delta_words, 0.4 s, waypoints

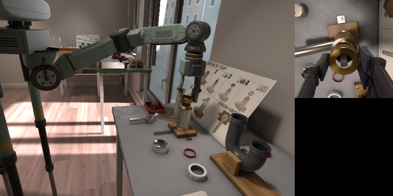R 177 239 651, 0 100 0, 99 0 15, 46. Base. Camera 402, 2 37 93, 100 -7 0

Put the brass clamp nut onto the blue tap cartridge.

R down 18 away 1 tipaway 0 close 9 B500500500
